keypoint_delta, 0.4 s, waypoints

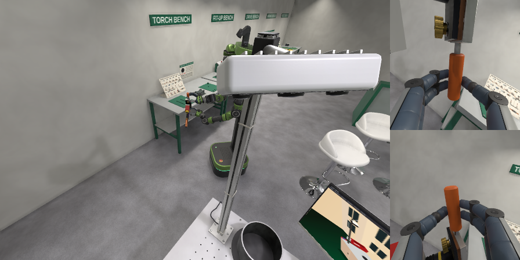R -57 685 1501, -92 -18 36, 40 -43 81, 17, tips 0 -19 144, 12 15 145, -12 15 145. L -56 914 1625, -94 -16 31, 35 -44 83, 16, tips 0 17 144, 12 -16 146, -12 -16 145. Base. Camera 1866, 1 59 81, 100 -1 0

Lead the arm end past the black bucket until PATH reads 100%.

R505496501505492512494505489t500530484i500480491m500479490 L504497500495507488505494512t500474488i500525488m500523489 B515500512
